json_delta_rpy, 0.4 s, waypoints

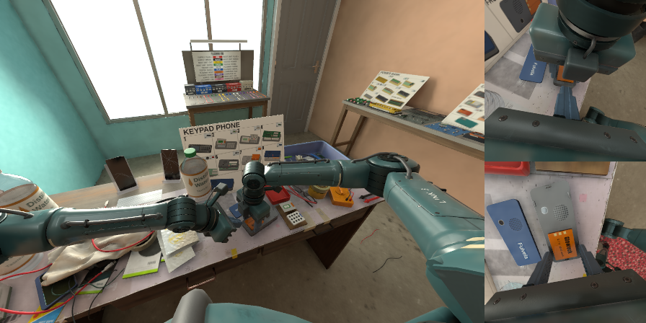R 426 -131 36, 0 1 -100, -93 -37 0, 51. L 408 -79 73, 22 -64 -73, -94 -34 1, 0. Base. Head -14 36. Camera 114 -21 531, 78 -20 -59, -24 -97 0

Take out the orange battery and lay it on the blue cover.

{"right": {"position": {"x": -0.1, "y": -0.6, "z": -1.1}, "rotation": {"roll": 0.0, "pitch": 0.0, "yaw": -0.3}}}
